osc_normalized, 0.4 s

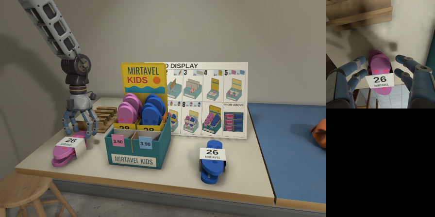R 603 317 57, -10 -14 -98, 81 -59 0, 68, tips 18 -42 147, 18 42 147, -18 41 147, -18 -42 147. Base. Camera 729 -498 475, 22 89 -41, 97 -25 -4

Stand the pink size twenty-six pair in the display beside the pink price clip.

[0.005, 0.001, -0.040, 0.000, 0.000, 0.000, -0.02, 0.000, 0.020, 0.000, 0.000, -0.021, 0.000, 0.000, -0.021, 0.000, 0.000, 0.021, 0.000, 0.000, 0.000, 0.000]
